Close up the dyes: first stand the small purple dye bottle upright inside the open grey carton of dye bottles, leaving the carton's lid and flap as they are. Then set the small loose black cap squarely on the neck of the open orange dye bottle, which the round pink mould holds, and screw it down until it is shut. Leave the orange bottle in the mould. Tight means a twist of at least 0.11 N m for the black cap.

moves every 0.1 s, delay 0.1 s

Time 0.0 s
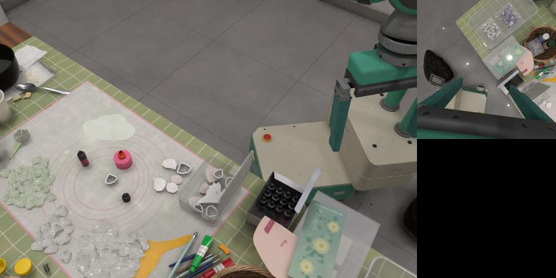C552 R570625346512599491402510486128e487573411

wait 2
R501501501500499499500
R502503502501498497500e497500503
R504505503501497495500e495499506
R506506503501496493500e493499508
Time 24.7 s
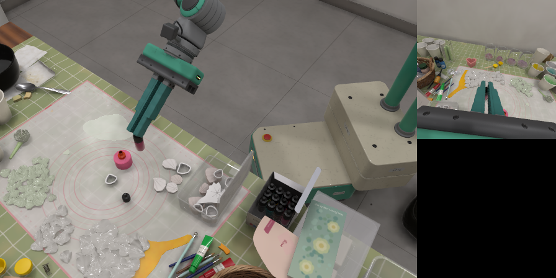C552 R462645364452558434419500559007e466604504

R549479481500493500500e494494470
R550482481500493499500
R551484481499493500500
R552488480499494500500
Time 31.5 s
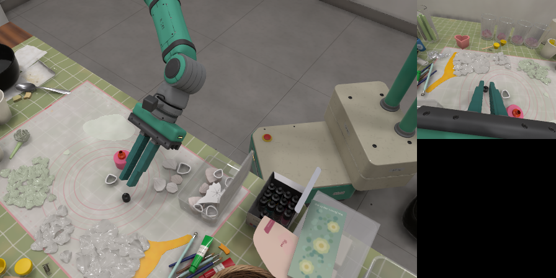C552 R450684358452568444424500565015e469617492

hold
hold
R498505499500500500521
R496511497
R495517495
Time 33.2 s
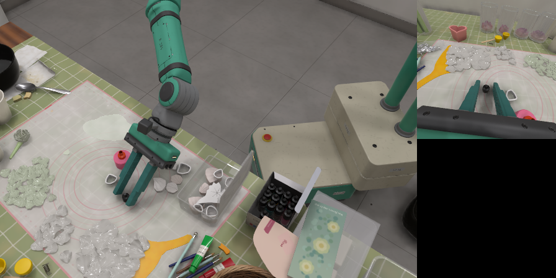C552 R447697354452567444424500566022e471624487

hold
R501498500
R500490500
R500481501500499500500
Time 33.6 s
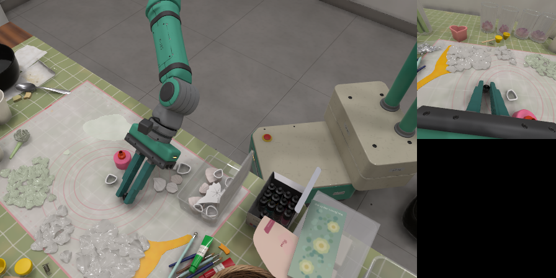C552 R447696354452568444424500565018e471624487

R499471503500497500500
R498464508501495500500
R496465520501493499500e491468528
R494472532500492499500e495469542
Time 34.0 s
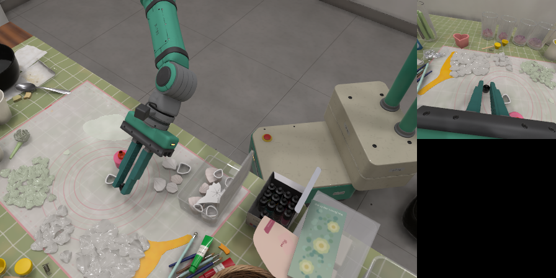C552 R447685356454567442422500562018e468615490

R493483538500492499500e500473546
R493494537500493500500e503478542
R493499533500495500500
R495500528500495500500
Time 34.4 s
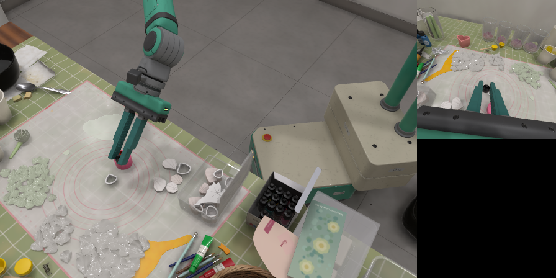C552 R444677370460568438416500554018e467604508

R496500522500496500500
R497501516
R498500508500499500500
hold
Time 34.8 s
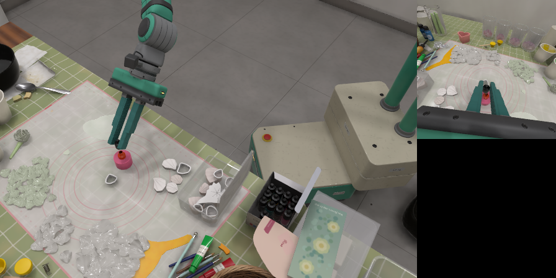C552 R442677380464567436413500549018e469599518

hold
hold
R499507500
R499513500
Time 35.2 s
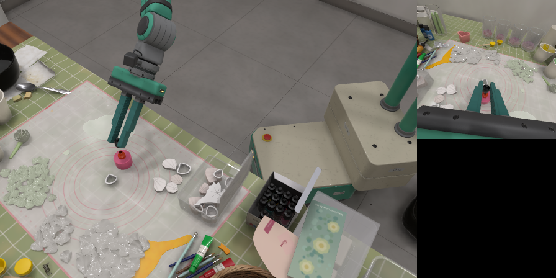C552 R442677381464567436413500549018e469598519

R500515500
R500513500
R500510500
R500508500
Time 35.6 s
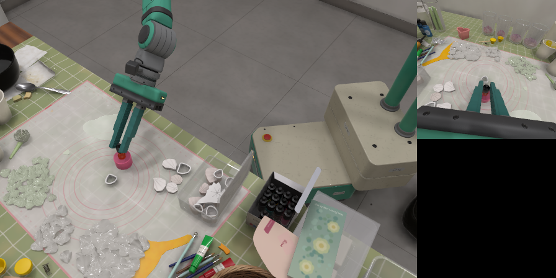C552 R442683381464567436413500549018e470603518

R500506500
R500504500
R500505500
R500506500
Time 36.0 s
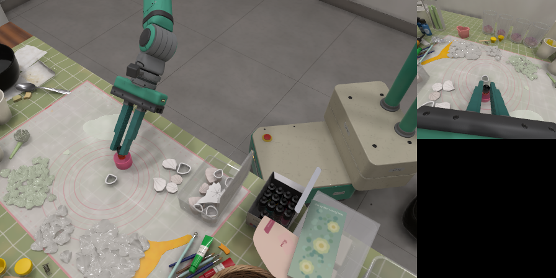C552 R442685381464567435413500549018e470605518

R499506501501505499500
R499506501501510499500
R499506501501515499500e508532493
R499506501501519499500e509537488
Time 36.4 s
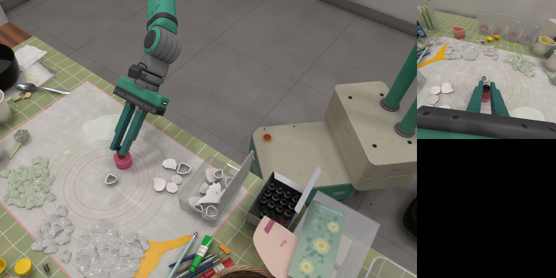C552 R441686381458567439417500556018e472609518

R500502500501522500500e509537480
R500502500500524500500
R500502500500525499500
R500502500500525499500
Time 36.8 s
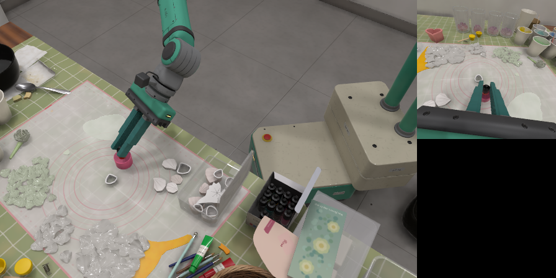C552 R441686382440567456440500580018e476624511

R500502500500525499500
R500502500500525500500
R500502500500523500500
R501502500499520500500
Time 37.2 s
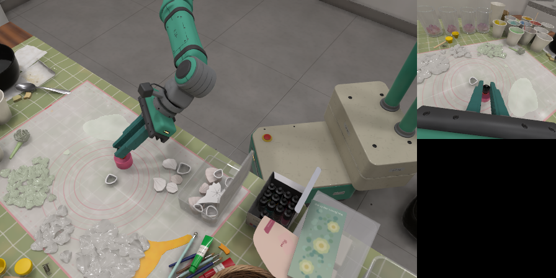C552 R441686382429567480472499596018e478634494

R501502500499516499500
R500502500500513499500
R501502499500507499500
R501502499
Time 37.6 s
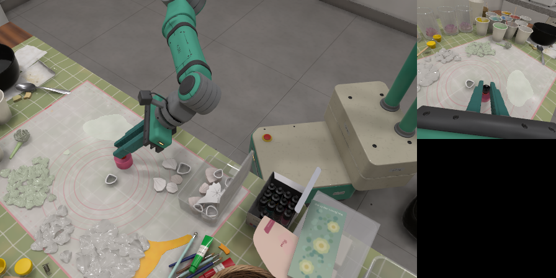C552 R441686383426567496494499600018e480639482

hold
hold
R501500499499500500514
R500499500
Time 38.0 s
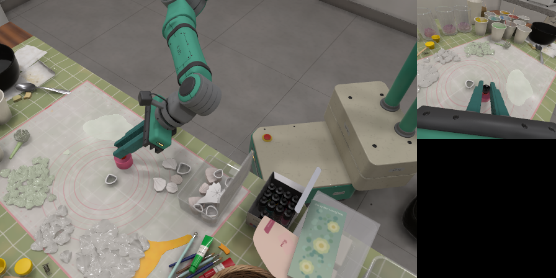C552 R441686383426567496495499600021e480639481

R499498501
R500498500500500499500
R500499500501498496500
R500500500501496492500
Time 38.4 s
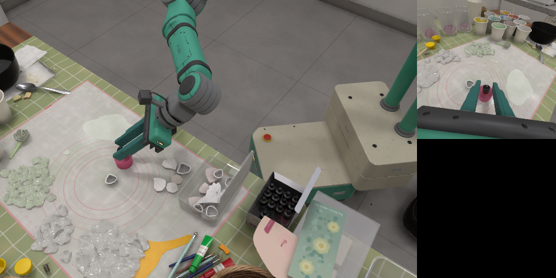C552 R441686382427568496494500600032e480639481

R500501500501493487500
R501502499502490482500
R501502499504486477500
R502502500506483474500
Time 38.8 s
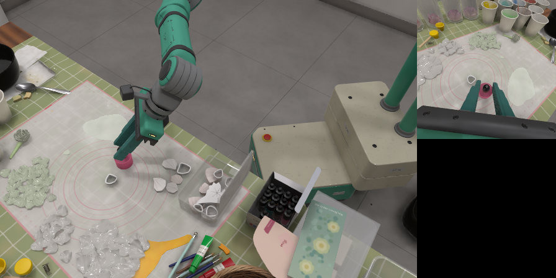C552 R441686382444582491482499598032e478636485

R502502500508481474500
R503502500509479475500
R503502500510476477500
R503501501510473481500
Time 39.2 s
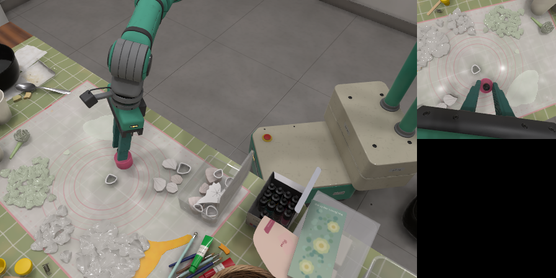C552 R442687383480598491454499589032e473628485

R502500500509471487500
R501500501507471492500
R501501501504481496500
hold
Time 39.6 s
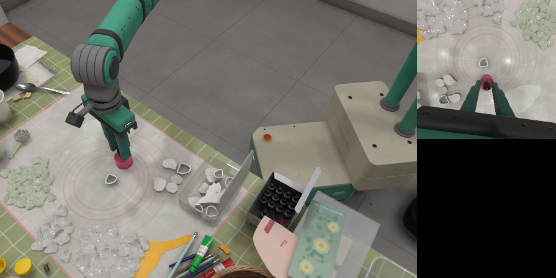C552 R443688382499600500422500563032e469619476

R500499500500499500500
hold
R500500499
hold
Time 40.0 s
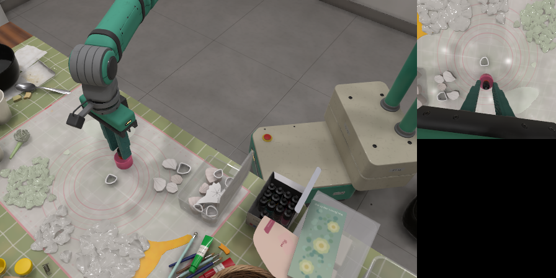C552 R443688383500600500421500561032e469618476

hold
R500500500500500500468
hold
R500500501
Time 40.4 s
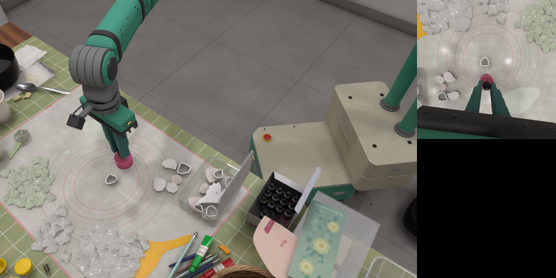C552 R443688383500600500420500561018e469618476

hold
hold
R500502500
R500503500500512500500
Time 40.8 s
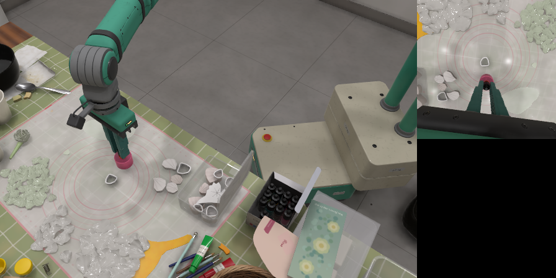C552 R443688383500600500421500561018e469618476

R500503500500534500500
R500504500500549500500
R500504500500554500500
R500504500500554500500e508515497
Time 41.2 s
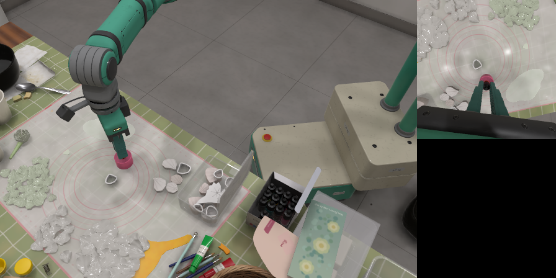C552 R443688383500600500461500592018e471622475

R500504500500554500500e508515497
R500504500500555500500e509517495
R500505500500555501500e510518495
R501505499501554501500
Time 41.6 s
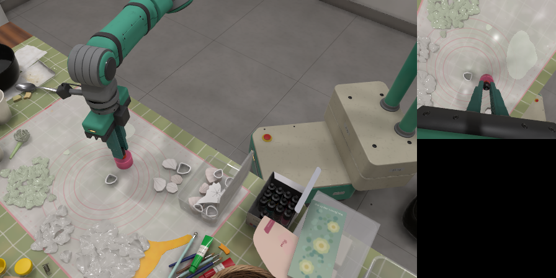C552 R443688383500600500539500592018e474629474

R501505499500554500500
R501505499499555499500
R500506499499555500500
R500506499500555500500e512516492
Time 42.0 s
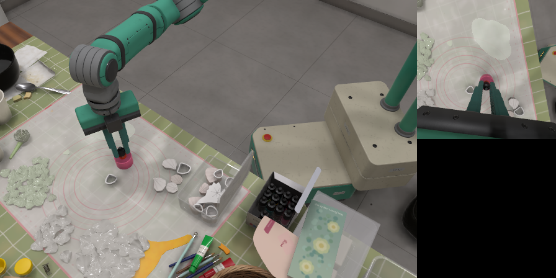C552 R443688383500600500593500536018e478635471

R500506499500555500500e512515492
R500506499500554500500e513516492
R501506499500554501500e514517491
R500506499500555501500e515517490
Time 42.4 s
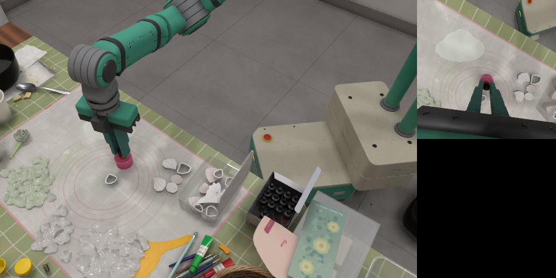C552 R443688383501600500591499459018e483641467

R500506499500555501500e515516490
R500507499500555500500e514514489
R499507499500554501500
R499507500500554501500
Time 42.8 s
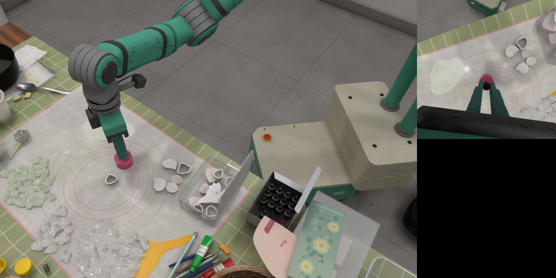C552 R443688383501600500534500406018e488647463

R499507500500555501500
R499507500500555501500e511510493
R499508500500555501500e506505499
R499508500500555500500e503504501
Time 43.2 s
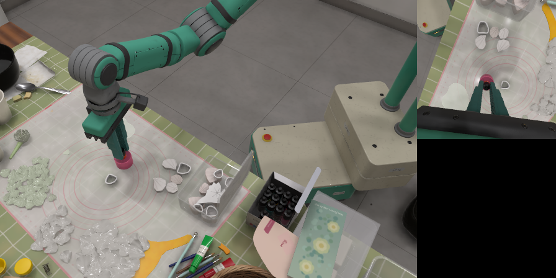C552 R443689383500600501456501410018e493651458

R500508500500555500500e503504501
R500508501500555501500e504504501
R500508501500554501500e504504502
R500508501500543500500e503503501
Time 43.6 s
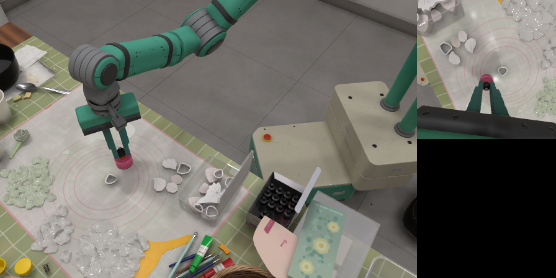C552 R443689383500600500405500469018e494651457

R500508501500522500500
R500508501500507500500
hold
hold
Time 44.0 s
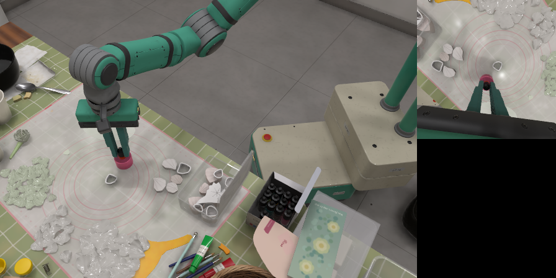C552 R443689383500600500400500497018e494652458

R500504500501501500532e497498503
R500500500e494495505
R500499500500501500500e496497504
R500496499e497497503
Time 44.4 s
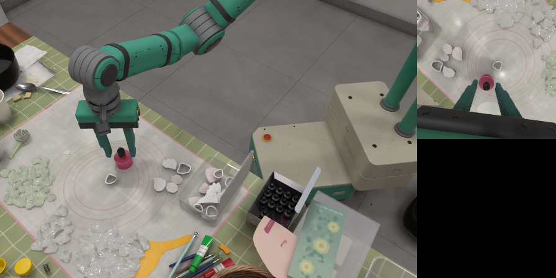C552 R443689383500600500400500497050e492650459

R499490500e490491506
R499482500e484485510
R499478500497500503500e490492512
R499479499494500507500e499503514
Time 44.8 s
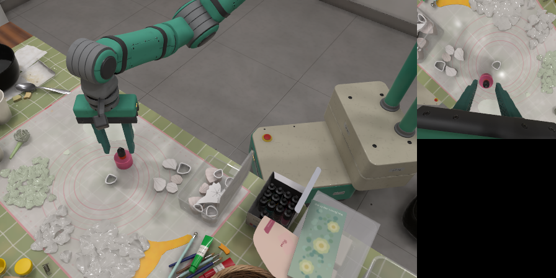C552 R442684382499600500400499497050e489647461

R498481498491499512500
R497481498488499515500
R497478498485499519500
R498475499484498521500
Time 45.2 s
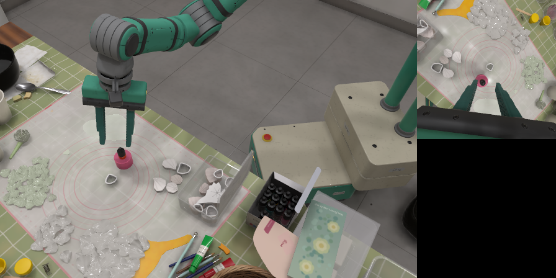C552 R442675382480597484402480498050e491651468

R500474499485498522500e527527527
R500476500486499520500
R500479500487499517500
R500482500489499515500
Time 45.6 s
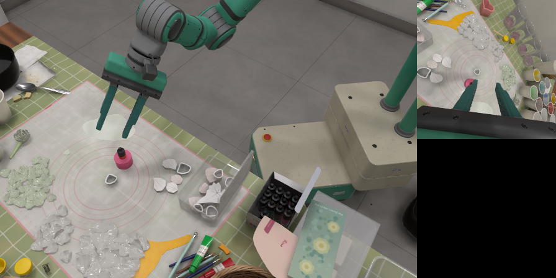C552 R441664382453581464413451504050e502663479

R501485500492499512500
R501488500494500509500
R500494500496500505500
hold
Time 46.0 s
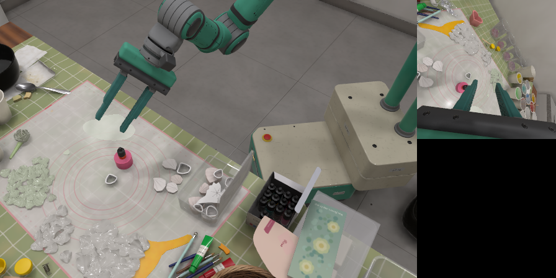C552 R442658382442568455422439509050e513670483

hold
hold
hold
hold
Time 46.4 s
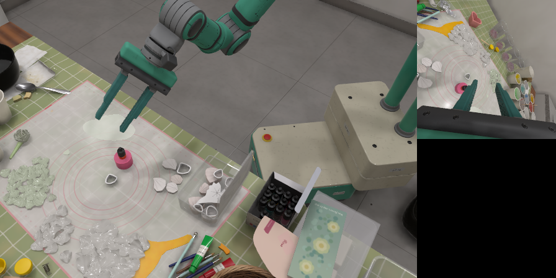C552 R442658382441567454422438510050e514671483

hold
hold
hold
hold
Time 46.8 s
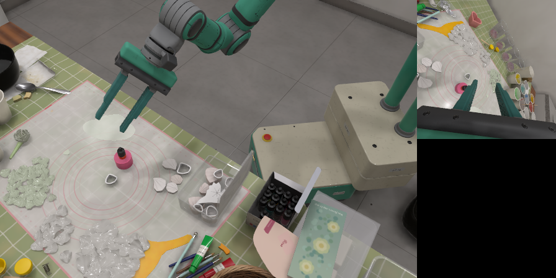C552 R442658382442567454422438510050e514671483

done
